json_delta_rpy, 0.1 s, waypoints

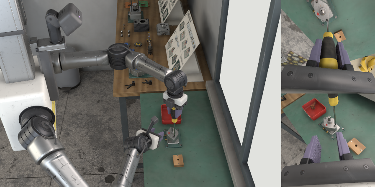R 509 -135 158, 64 64 -43, 71 -71 1, 36. L 609 -69 211, 0 0 -100, 63 -77 0, 29. Base. Camera 249 -1225 1280, 14 77 -62, 98 -21 -4

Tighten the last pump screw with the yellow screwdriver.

{"right": {"position": {"x": 0.2, "y": 0.7, "z": 0.3}}, "left": {"position": {"x": 3.3, "y": -0.9, "z": -0.2}, "rotation": {"roll": 0.2, "pitch": -0.1, "yaw": 25.1}, "grip": 0.00}, "base": {"forward": 0.1, "left": 0.3, "turn_left": 0.0}}
